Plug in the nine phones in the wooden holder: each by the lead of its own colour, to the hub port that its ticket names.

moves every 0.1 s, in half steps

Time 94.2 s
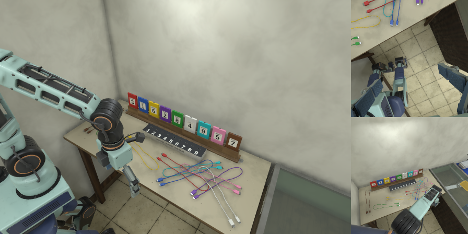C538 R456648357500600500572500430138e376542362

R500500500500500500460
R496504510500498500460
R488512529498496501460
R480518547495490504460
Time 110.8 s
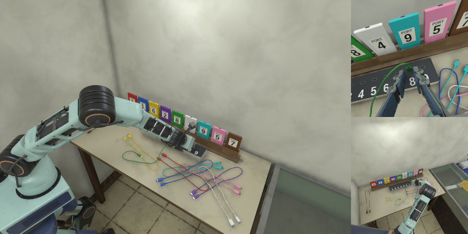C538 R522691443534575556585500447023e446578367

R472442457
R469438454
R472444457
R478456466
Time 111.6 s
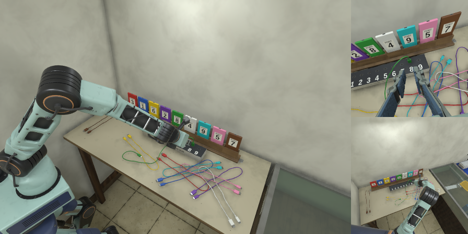C538 R514673430535575557585501447023e430562361

hold
hold
hold
B501497500
B504493500
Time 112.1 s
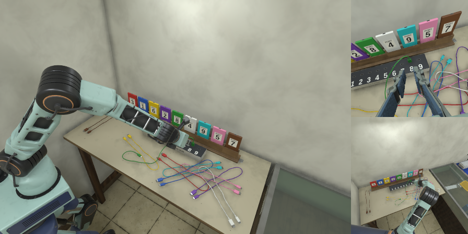C538 R514673430534575557585501447023e431562361

B507487500
B509482500
R502500499 B511478500
B513474500
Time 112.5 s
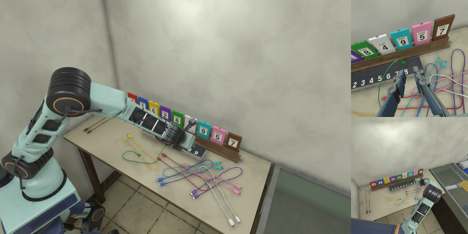C538 R522673427534575557585501447023e439562358

B515470500
B516468500
B517465500
B518464500
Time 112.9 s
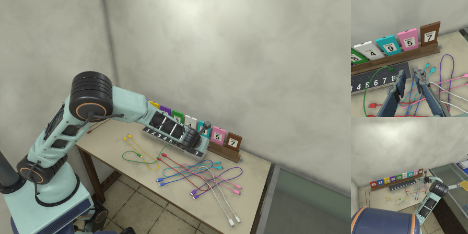C538 R537673422534575556585501447023e453562353

B518464500
B518464500
B518464500
B517467499
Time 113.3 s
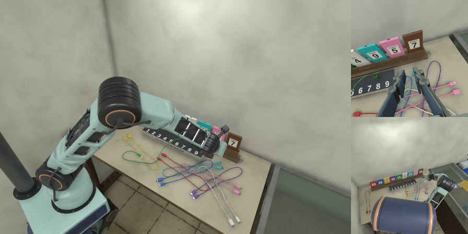C538 R554673417534575557585501447023e470562348

B515469499
B513473500
R500500500 B512476500
B510481500
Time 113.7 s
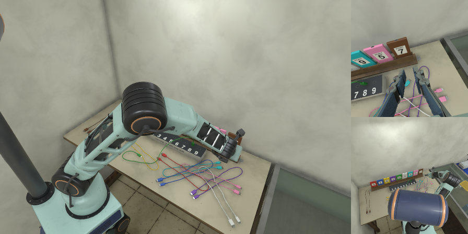C538 R567673412534575557585501447023e483562344

B507486500
B504491500
B502496500
hold
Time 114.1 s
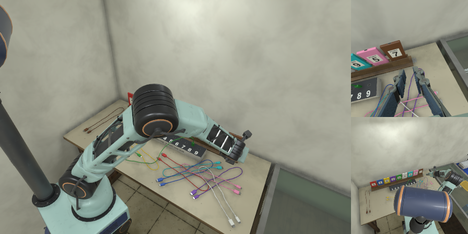C538 R572673411534575557585501447023e488562342

hold
hold
hold
R481502506498498501496
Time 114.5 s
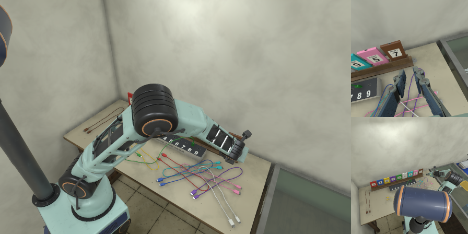C538 R571673411534575557585501447023e488562342

R460502512496496501500
R437502519493492505500
R419504524488486507500
R410504528482480509500
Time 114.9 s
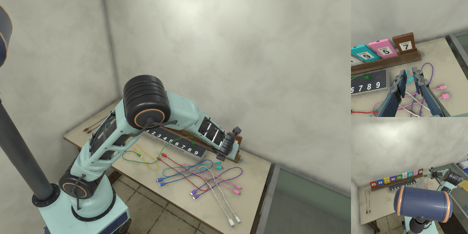C538 R559674415529579554588501453019e482558346

R408504528477476512500
R410504528475474512500
R420504526474474510500
R425504524473474509500
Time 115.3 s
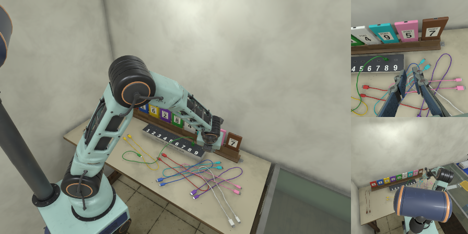C538 R540674420514589544595500470019e473552358

R429504522473474507500
R434504522473474507500
R437502521473476507500
R437502521473476502500
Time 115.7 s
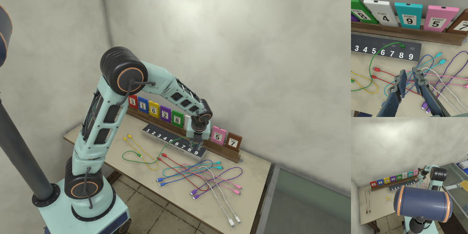C538 R525675425502596526599501489019e468551367

R439502520475474502500
R438504523472474500500
R440504522472474500500
R438504523473474498500
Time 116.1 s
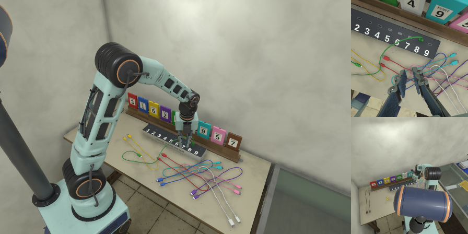C538 R511675430499600506600500508019e463551375

R440504522475476497500
R440504522474476495500
R438504523474474495500
R435504522474474493500
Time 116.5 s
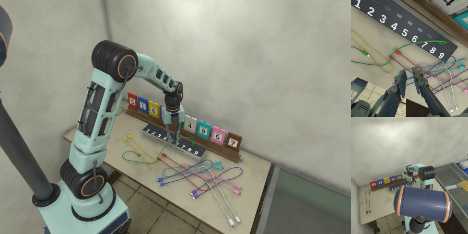C538 R498676434504599487596500527019e459553384

R434506522475474491500
R434506522475474491500
R434504522477476490500
R431506521476476488500
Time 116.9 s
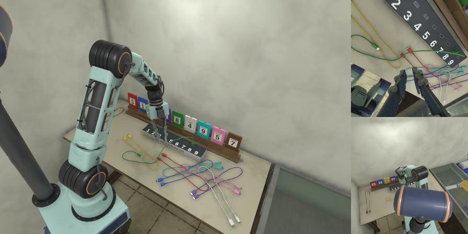C538 R483677439515594471589500545019e453556394

R429506522478474487500
R425508522478474487500
R419508524479474485500
R415508525481474484500
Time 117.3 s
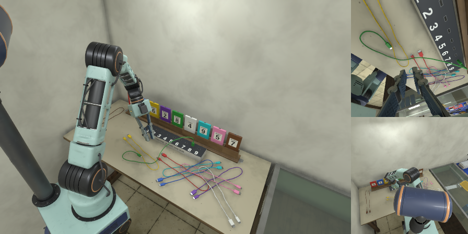C538 R467679443532586460578500562019e444561405

R411512525481476484500
R410526523481478484500
R418542520485478484500
R442558510488482487500
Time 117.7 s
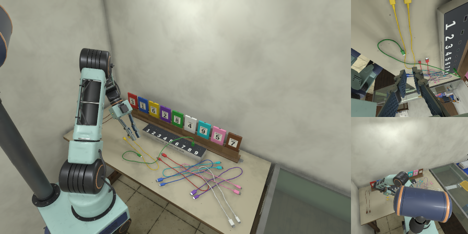C538 R448684448550575456566500575019e432571417

R469568504492488490500
R493562499496494495500
R501546497
R503524497
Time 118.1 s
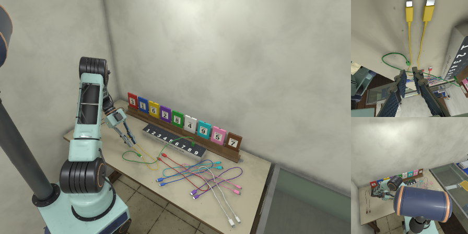C538 R444697448556570456562500579019e426581425

R502508499
hold
hold
R511506489
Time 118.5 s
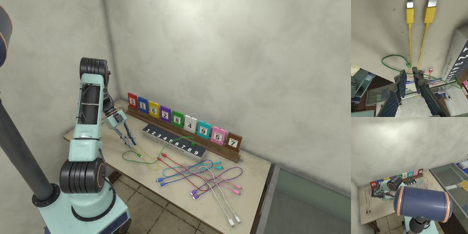C538 R444698448556571456562500579019e427581425

R520514481500498500500
R527522476
R526528474
R522528480
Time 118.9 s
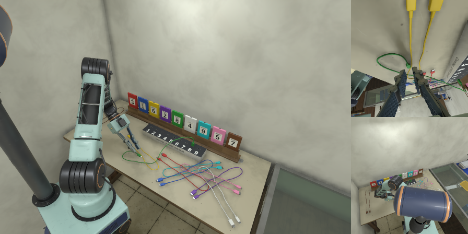C538 R449702443556571457561500579019e429581425

R514526488
R506522493
R503516497
R502508499
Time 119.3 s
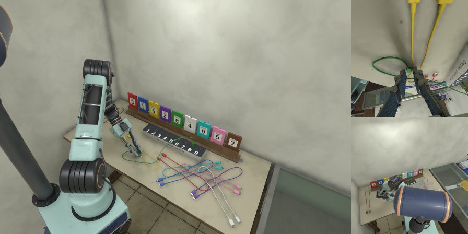C538 R451706441556570457561500579019e429583427

hold
R499506498501500502500
R499506498
hold
